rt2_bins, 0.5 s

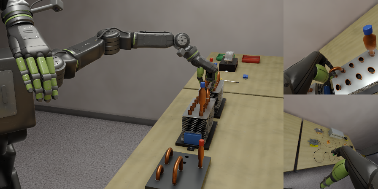R 422 55 379, 0 0 -100, 100 0 0, 96, tips 15 -12 123, 21 106 124, 4 106 125, -13 107 122, -28 104 102. L 194 829 179, 7 6 -100, -80 -59 -10, 2, tips 16 -34 124, 16 -57 126, 7 -45 63, -10 -43 56, -22 -42 51. Base. Camera 1156 -205 610, -77 56 -31, 59 81 0

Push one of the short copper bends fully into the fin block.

0 128 128 128 128 128 128 0 128 128 128 128 128 128 128 128 128 128 128 128 128 128 128 128 128 128 128 128 128 232 127 140 131 126 117 131 128 128 128 128 128 128 128 128 128 128 128 128
